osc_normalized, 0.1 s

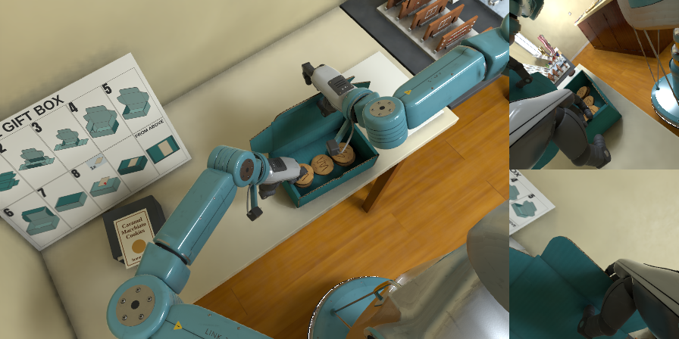R 550 -35 190, 47 -1 -88, 88 -1 47, 24, tips 16 20 106, 17 72 107, 6 46 75. L 443 111 62, 1 5 -100, 2 100 5, 22, tips 17 -21 107, 17 -72 107, 7 -44 74. Base. Camera 162 284 900, 38 -16 -91, -50 -86 -6

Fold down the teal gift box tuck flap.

[-0.003, 0.000, 0.006, -0.006, -0.113, 0.005, 0.56, 0.000, 0.000, 0.000, 0.000, 0.000, 0.000, 0.000, 0.000, 0.000, 0.000, 0.000, 0.000, 0.000, 0.000, 0.000, 0.42, 0.000, 0.000, 0.000, -0.001, -0.006, 0.000, 0.000, 0.000, 0.000, 0.000, 0.000, 0.000]
